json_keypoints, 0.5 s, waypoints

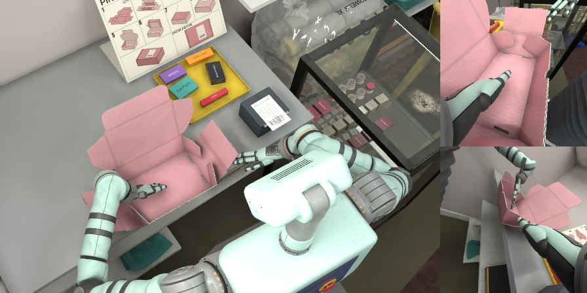R 326 -173 923, 5 7 -100, 59 81 8, 23, tips 46 87 62, 22 121 81, 3 126 88. L 370 159 885, -63 -17 -76, -65 65 39, 24, tips 47 -87 63, 22 -119 83, 6 -129 85. Base. Camera -184 380 2340, 39 -30 -87, -50 -86 7
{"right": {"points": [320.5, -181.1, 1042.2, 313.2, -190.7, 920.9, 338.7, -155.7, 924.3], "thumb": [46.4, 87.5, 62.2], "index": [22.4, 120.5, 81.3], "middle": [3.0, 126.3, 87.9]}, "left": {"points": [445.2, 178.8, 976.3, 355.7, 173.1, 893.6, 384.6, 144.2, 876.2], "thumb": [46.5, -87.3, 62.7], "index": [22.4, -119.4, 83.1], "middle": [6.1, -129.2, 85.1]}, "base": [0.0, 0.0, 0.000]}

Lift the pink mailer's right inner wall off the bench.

{"right": {"points": [329.5, -92.8, 1073.3, 321.2, -102.7, 951.8, 348.1, -65.6, 955.7], "thumb": [47.0, 87.7, 62.7], "index": [22.7, 121.3, 80.5], "middle": [1.4, 131.7, 81.8]}, "left": {"points": [446.1, 177.1, 960.4, 355.6, 170.7, 880.6, 373.1, 152.6, 867.3], "thumb": [46.5, -88.0, 61.9], "index": [21.7, -121.1, 80.1], "middle": [-18.3, -102.7, 101.1]}, "base": [-0.4, 0.0, 0.000]}
